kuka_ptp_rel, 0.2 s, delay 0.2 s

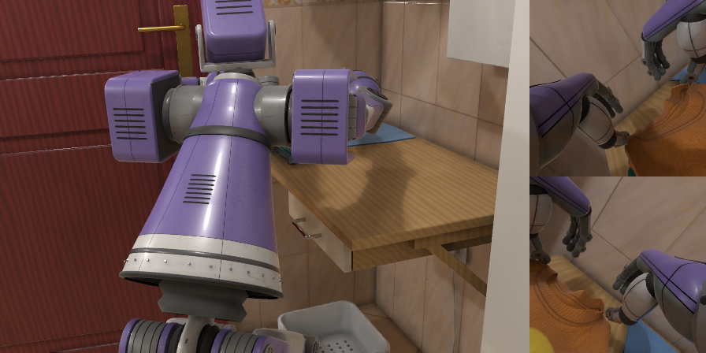R joints 114 13 -60 40 95 -41 -38, 789 -10 863, 30 32 -90, 62 65 44, 32, tips 15 24 124, 21 71 125, 4 71 125, -12 71 122. L joints 126 25 -95 88 26 -78 90, 723 91 864, 42 12 -90, -86 -25 -44, 33, tips 15 -23 124, 21 -71 125, 4 -71 125, -13 -71 122. Torso joints 258. Base. Camera -925 -355 1268, 91 27 -33, 27 -96 -5

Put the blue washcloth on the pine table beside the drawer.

R: PTP_REL {A1 1.02, A2 0.89, A3 -0.10, A4 1.66, A5 -0.76, A6 -0.95, A7 2.11}
R: GRIP(32.5)
L: PTP_REL {A1 1.27, A2 0.35, A3 0.55, A4 0.58, A5 1.25, A6 0.03, A7 -1.24}
L: GRIP(32.9)
